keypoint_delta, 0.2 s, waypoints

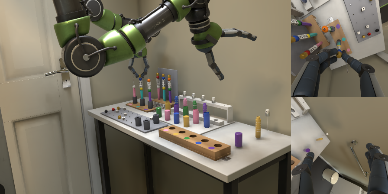R 266 116 927, 78 58 26, 61 -79 -5, 126, tips 0 -75 146, 12 74 147, -12 74 147. L -46 246 1494, 0 100 0, -100 0 -7, 10, tips 0 14 145, 12 -13 147, -12 -13 147. Base. Camera 416, -2 24 97, 100 7 0

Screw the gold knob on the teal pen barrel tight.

R500500500i500500500m500500500 L500500499505501504494501493t500499500i500503499m500506499 B500500500
